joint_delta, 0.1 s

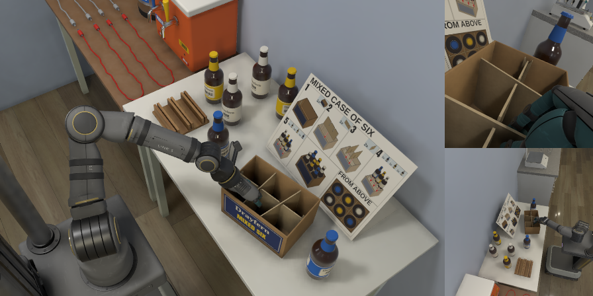R joints 106 -56 97 123 51 28 58, 495 -51 108, 40 11 -91, 16 -99 -6, 8, tips 12 27 105, 18 46 106, 4 48 105. Torso joints 524. Base. Camera 52 -552 1204, 33 51 -80, 84 -54 0

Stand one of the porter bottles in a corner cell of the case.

R500500500500500500500509t500498499i500509499m500505500
